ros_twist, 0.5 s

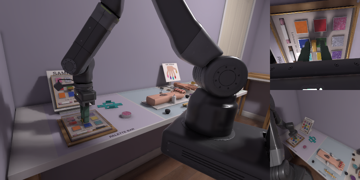R 481 193 37, 0 0 -100, 96 -30 0, 24. Base. Camera 3 514 318, 56 -78 -27, -80 -59 5

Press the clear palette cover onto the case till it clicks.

twist: {linear: {x: 0.000, y: 0.000, z: 0.035}, angular: {x: 0.00, y: 0.00, z: 0.00}}
gripper: {position: 0.040}
cmd_vel: {linear: {x: 0.000, y: 0.000}, angular: {z: 0.000}}
